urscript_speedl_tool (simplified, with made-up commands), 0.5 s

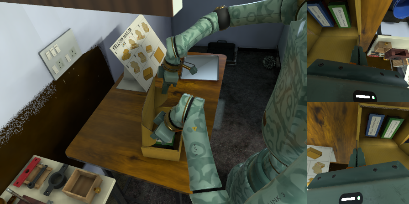R -26 559 635, -30 95 3, 6 5 -100, 2. L -67 562 414, -54 80 25, -48 -5 -88, 2. Base. Camera 730, -9 70 71, 99 13 0

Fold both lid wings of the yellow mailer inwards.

right: speedl(in_tool([0.032, 0.032, 0.013, 0.13, -0.32, 0.54]), a=5)
right: rq_move(255)
left: speedl(in_tool([0.034, -0.038, 0.005, -0.29, -0.30, -0.47]), a=5)
left: rq_move(255)
set_base([0.000, 0.000, 0.000])
